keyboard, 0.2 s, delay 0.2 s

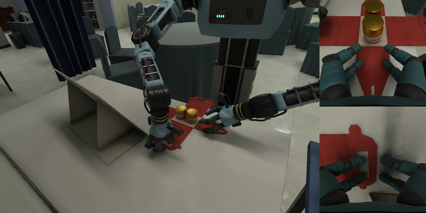R -27 505 465, 0 100 0, -59 0 -81, 23, tips 19 -20 109, 19 20 109, -19 19 109, -19 -20 109. L 161 468 558, -64 61 47, 59 0 81, 43, tips 18 30 131, 19 -29 131, -19 -29 131, -19 30 130. Base. Camera 1277, -4 56 82, 100 7 0

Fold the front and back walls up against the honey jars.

R> x9 thumb 0 2 0 index 0 -2 0 middle 0 -3 0 ring 0 3 0
